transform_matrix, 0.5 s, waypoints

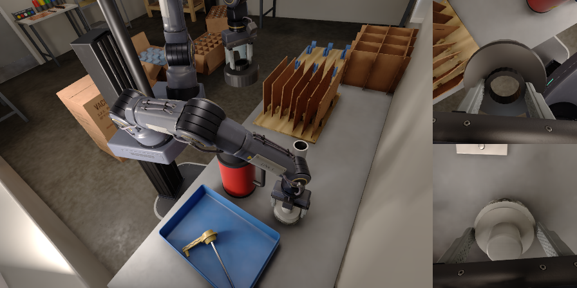R 590 -266 780, 0 0 -100, 98 -19 0, 91. L 364 94 1138, 0 0 -100, -81 -58 0, 58. Base. Camera 548 -658 1536, -29 62 -72, 95 28 -14
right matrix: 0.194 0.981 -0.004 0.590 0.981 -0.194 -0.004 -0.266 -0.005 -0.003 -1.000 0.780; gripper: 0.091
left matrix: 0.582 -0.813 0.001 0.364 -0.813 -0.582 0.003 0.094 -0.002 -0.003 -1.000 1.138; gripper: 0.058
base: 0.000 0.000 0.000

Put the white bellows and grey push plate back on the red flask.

right matrix: 0.310 0.951 0.003 0.582 0.951 -0.310 -0.003 -0.262 -0.002 0.004 -1.000 0.964; gripper: 0.089
left gripper: 0.048
